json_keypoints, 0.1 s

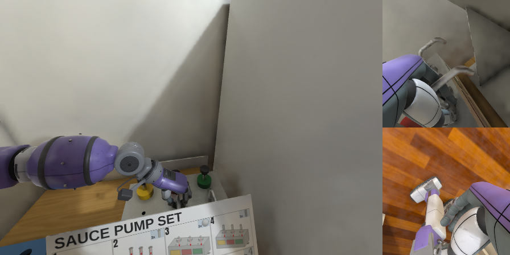R -29 -214 472, 75 43 -50, -60 12 -79, 30, tips 15 25 124, 21 69 125, 4 69 126, -12 70 122. L 429 112 920, 2 -4 -100, -31 95 -5, 8, tips 16 -34 124, 25 -55 125, 8 -59 125, -10 -43 56. Base. Camera 179 18 1330, 88 17 -45, 20 -98 0
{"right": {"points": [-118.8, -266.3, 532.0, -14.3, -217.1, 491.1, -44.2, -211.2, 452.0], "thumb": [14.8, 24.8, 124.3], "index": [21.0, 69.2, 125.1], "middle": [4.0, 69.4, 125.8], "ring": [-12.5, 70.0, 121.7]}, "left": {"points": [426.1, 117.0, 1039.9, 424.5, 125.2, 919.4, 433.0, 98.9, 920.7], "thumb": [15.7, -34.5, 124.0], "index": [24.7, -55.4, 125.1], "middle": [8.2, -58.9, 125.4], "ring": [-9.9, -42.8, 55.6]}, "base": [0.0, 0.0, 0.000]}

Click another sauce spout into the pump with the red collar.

{"right": {"points": [-118.1, -266.4, 532.0, -13.7, -217.2, 491.0, -43.6, -211.3, 451.9], "thumb": [14.6, 24.5, 124.3], "index": [21.0, 69.1, 124.8], "ring": [-12.5, 70.3, 121.8]}, "left": {"points": [427.1, 117.6, 1030.6, 425.8, 122.6, 910.3, 431.9, 103.5, 911.1], "thumb": [17.9, -60.5, 113.2], "index": [20.6, -43.3, 120.1], "middle": [5.2, -44.8, 118.4]}, "base": [0.1, 0.0, 0.000]}
